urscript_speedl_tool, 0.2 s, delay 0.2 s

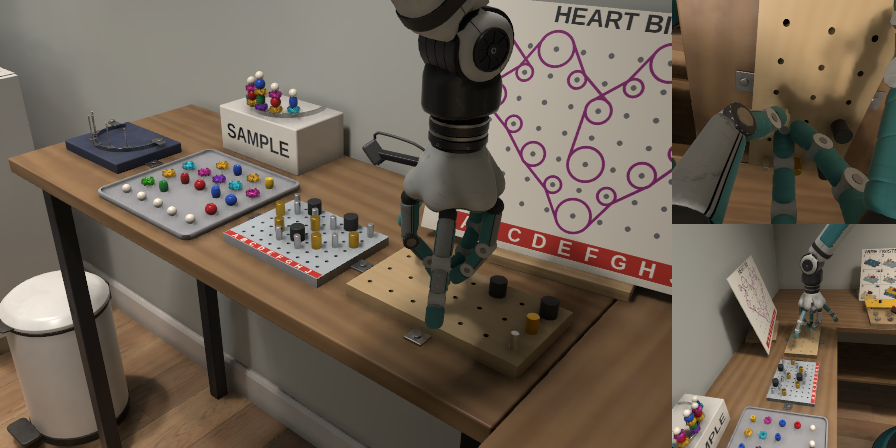R 122 404 652, 0 100 0, 100 0 5, 6, tips 0 -10 147, 103 -33 137, 7 9 146, -6 8 147, -104 -33 137. Base. Camera 1280, 0 47 88, 100 1 0

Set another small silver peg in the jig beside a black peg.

speedl(in_tool([0.183, -0.094, -0.001, 0.00, 0.00, 0.00]), a=5)
rq_move(255)
set_thumb([0.000, 0.000, 0.000])
set_index([0.000, 0.000, 0.000])
set_middle([0.000, 0.000, 0.000])
set_ring([0.000, 0.000, 0.000])
set_little([0.000, 0.000, 0.000])
set_base([0.000, 0.000, 0.00])
